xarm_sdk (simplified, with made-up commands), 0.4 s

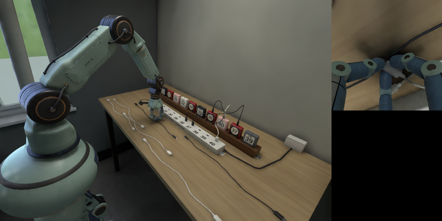R 506 122 15, 0 0 -100, 87 49 0, 12, tips 0 -12 143, 14 5 144, -13 5 144. Base. Camera 28 -621 556, 53 70 -48, 81 -59 3
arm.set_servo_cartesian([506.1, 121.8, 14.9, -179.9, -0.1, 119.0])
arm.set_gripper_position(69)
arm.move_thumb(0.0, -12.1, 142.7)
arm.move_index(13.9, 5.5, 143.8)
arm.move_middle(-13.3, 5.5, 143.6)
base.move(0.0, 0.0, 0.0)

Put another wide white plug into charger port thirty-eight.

arm.set_servo_cartesian([506.2, 121.1, 26.8, -179.9, 0.0, 119.1])
arm.set_gripper_position(0)
arm.move_thumb(0.0, -9.8, 140.9)
arm.move_index(2.0, 1.2, 137.9)
arm.move_middle(-2.2, 2.0, 138.0)
